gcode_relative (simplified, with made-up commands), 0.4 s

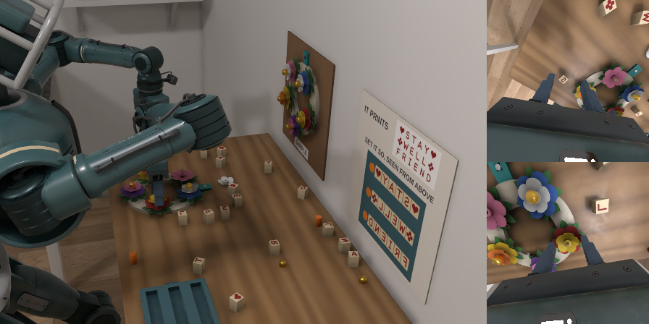R 333 42 47, 0 0 -100, -17 -99 0, 49. L 399 269 102, 0 0 -100, 26 -97 0, 50. Base. Camera 28 -1060 753, 39 79 -48, 90 -43 1

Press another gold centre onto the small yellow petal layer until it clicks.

T1 G91 G1 X23.8 Y-41.5 Z27.5 A0.0 B0.0 C-9.7 S25.4
